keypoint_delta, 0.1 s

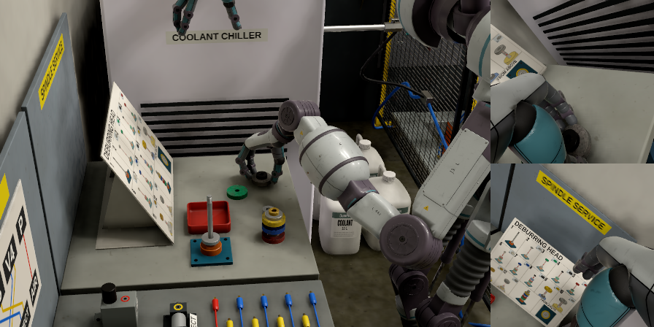R -92 577 1673, 0 100 0, -97 0 -24, 119, tips 21 -14 152, 30 130 154, 6 130 155. L 49 1002 1647, 0 100 0, 86 0 -50, 50, tips 21 -22 153, 30 -92 154, 5 -93 155. Camera 1033, 0 51 86, 100 0 0

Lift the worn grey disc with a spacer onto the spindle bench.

R500500500 L500509499487500507513500493t502486498i499509499m500506499
